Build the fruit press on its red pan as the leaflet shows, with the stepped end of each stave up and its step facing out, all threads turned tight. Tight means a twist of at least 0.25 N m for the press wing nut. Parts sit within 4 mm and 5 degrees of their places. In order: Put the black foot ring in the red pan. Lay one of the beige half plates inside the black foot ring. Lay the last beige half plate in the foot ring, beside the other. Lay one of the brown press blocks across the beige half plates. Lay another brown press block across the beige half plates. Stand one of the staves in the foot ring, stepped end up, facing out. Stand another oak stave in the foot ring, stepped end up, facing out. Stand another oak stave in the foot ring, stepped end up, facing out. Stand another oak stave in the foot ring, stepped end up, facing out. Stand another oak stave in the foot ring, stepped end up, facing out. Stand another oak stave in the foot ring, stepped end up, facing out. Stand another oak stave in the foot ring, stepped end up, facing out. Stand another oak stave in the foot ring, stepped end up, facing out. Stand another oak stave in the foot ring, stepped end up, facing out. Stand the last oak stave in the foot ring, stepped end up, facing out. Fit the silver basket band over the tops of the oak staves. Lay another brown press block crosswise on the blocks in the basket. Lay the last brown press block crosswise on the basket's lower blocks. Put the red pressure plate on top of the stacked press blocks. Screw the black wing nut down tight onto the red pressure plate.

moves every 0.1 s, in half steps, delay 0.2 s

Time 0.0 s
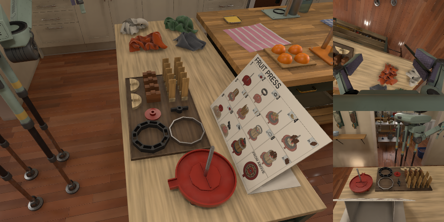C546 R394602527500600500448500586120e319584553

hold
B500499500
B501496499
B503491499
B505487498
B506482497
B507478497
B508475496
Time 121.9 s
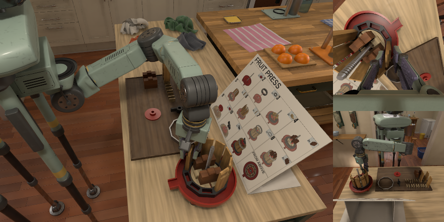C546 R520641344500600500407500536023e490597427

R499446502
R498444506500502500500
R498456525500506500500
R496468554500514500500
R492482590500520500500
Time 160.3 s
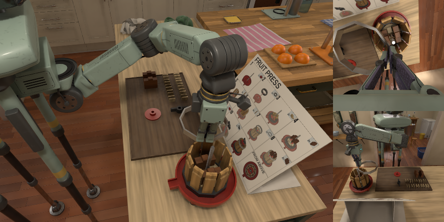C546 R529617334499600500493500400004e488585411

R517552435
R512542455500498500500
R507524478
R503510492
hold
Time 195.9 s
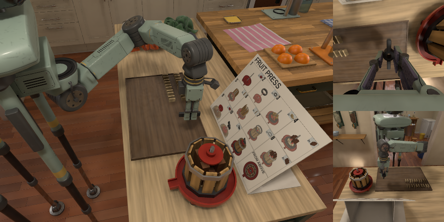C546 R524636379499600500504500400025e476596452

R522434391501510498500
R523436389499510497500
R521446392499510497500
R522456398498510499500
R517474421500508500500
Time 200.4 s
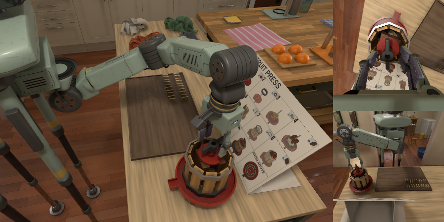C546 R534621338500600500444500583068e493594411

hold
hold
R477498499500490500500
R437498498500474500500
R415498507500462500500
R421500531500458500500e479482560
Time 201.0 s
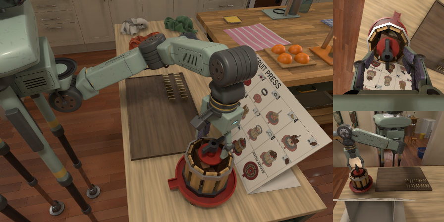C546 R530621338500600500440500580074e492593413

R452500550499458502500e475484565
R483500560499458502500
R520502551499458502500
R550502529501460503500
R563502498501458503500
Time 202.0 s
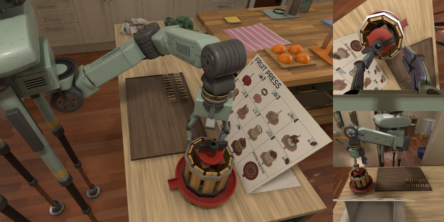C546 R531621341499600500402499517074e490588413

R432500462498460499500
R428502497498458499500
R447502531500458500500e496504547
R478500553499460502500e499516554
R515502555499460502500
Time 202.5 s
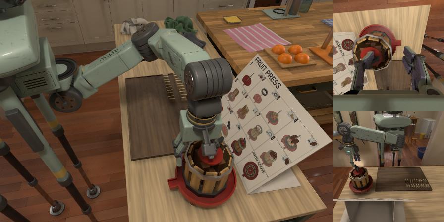C546 R517622330501600500402501480074e488585413

R546502546499458502500
R567500517499458502500
R581502485502458501500
R569502451503460499500
R547502426501460498500
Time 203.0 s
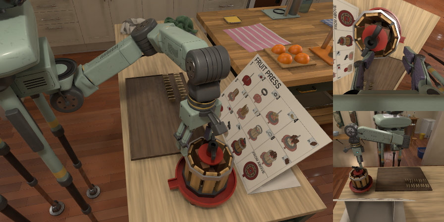C546 R525622339499600499416499445074e488586415

R515502417499460497500
R480502423499460497500
R455500448499460497500
R440500479499460497500e498498518
R448500519498458499500e503504547
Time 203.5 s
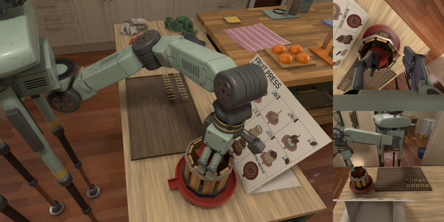C546 R531623322499600501442500419074e489585398

R469502549498460499500
R500502564499458502500
R536500563499460502500
R565502546501458503500
R586502521502458501500
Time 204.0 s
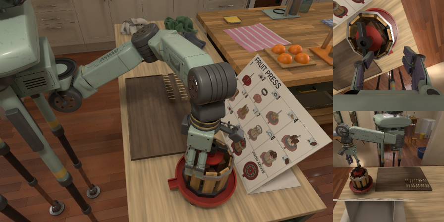C546 R524623330500600500476500403074e488585411

R582502483500460500500
R568502453501460498500
R539502435501460498500
R507502429499460497500
R473502445499460497500
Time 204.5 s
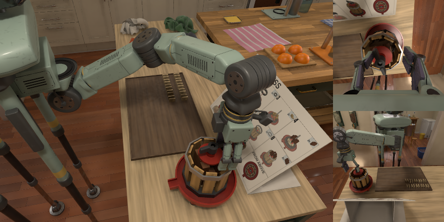C546 R542623329499600500514501401075e490587395

R447500471499460497500
R441500507498460499500e497486553
R453502544498458499500e503498578
R479502570500458500500e500500583
R511500583499458502500e495498571
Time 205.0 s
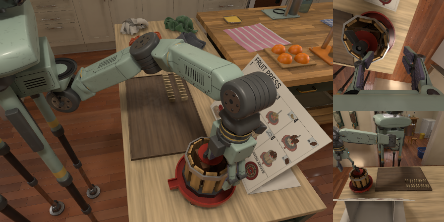C546 R534624322500600500548500412074e489585400

R542500572499460502500e506518542
R571502552501458503500e514528504
R566504527502468501500
R536502511
hold
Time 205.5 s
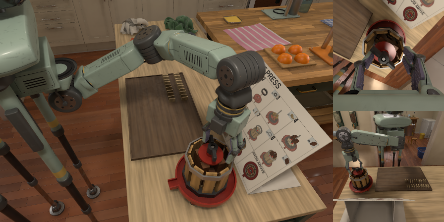C546 R543624339499600500579500438074e491589408

hold
R498500499500500500500
hold
R500500500
R494500498
R480500494500496500500
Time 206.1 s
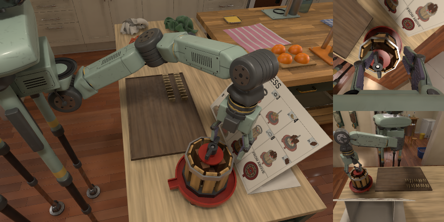C546 R544624339500600500580500439074e491589407

R467500493500494500500
R462500492500494500500
R464500494500494500500
R467498493500494500500
R476498497500496500460
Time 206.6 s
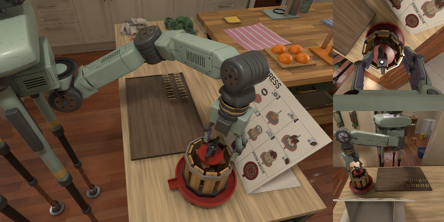C546 R538624338500600500582500442074e489587411

R488500500500498500460
R496502500499498502460
R500500500499500502460
R500500500500500500460
R500500500500500500460
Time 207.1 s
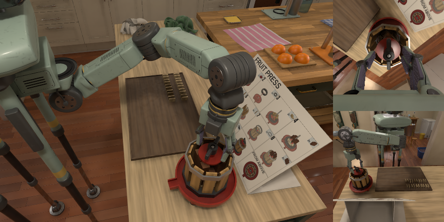C546 R533624337500600500584500445060e489586412

R500500500500500500460
R500500500500500500462
hold
hold
hold
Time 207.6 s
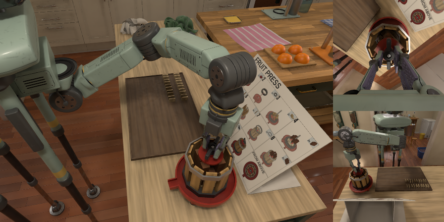C546 R533624337500600500583500445026e489586412

hold
R501500498500516500500
R501500498500546500500
R501500498500572500500
R501500498500584500500
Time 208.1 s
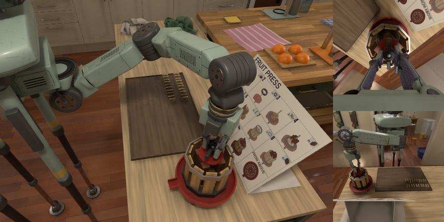C546 R533624337500600500579500438026e489587412

R501500498500590500500
R501500498500594500500
R501500498500596500500
R501500498502594501500
R499500497502588501500
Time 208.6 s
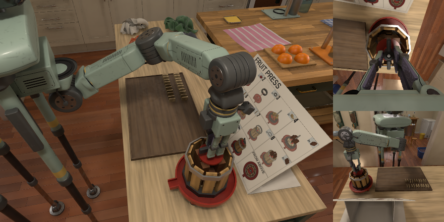C546 R534624338500600500504500400026e491591412

R499500497500582500500
R499500497500562500500
R499500497500534500500
hold
hold
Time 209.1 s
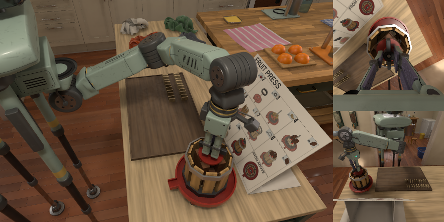C546 R534624337500600500448500415026e493594411

R497500498500516500500
R497500498500528500500e504512498
R497500498499536502500
R498500499499540502500
R497500498500538500500
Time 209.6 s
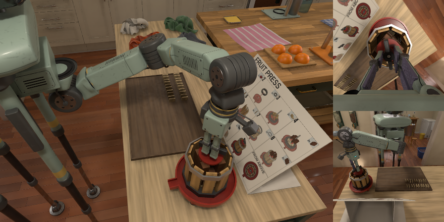C546 R534624337500600500435500424026e493596411

R497498501500534500500
R497498501502524501500
hold
hold
R497498501500506500520
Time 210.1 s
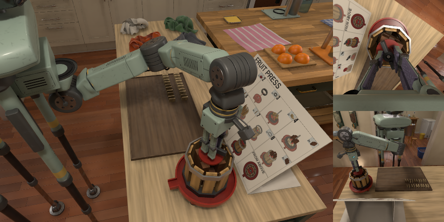C546 R534624337500600500421500439025e494596411

hold
hold
hold
R500502500
hold
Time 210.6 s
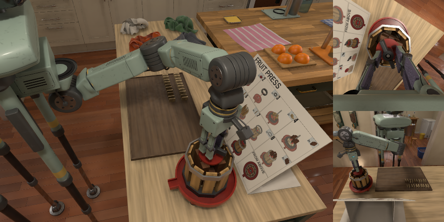C546 R534624337500600500419500441045e494596411

R500496500
R500478500
R500458500
R497450505
R495454516502500501506
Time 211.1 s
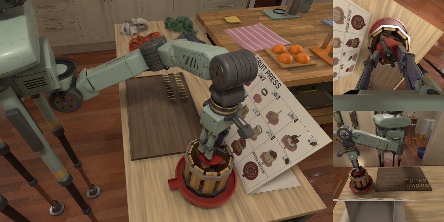C546 R534620337500600500419500441046e493594410

R490470534
R485484554500500500512
R475496577
R469500594500498500512
R468500598e464490598
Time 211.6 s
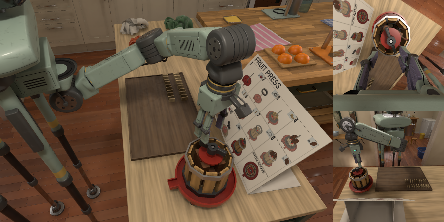C546 R530613348501600500419500441059e490591419

R470500592501500503508e459488590
R475500577
R482500555
R492502528
hold
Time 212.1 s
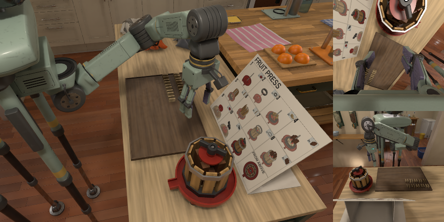C546 R523613369500600500420500441070e481590440

R500500500
hold
hold
hold
hold
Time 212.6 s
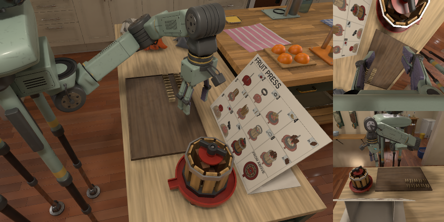C546 R523613370500600500420500441070e481590440

hold
hold
hold
hold
hold
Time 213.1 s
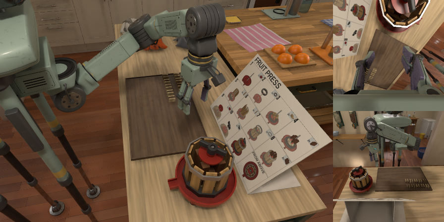C546 R523613370500600500420500441070e481590440

done
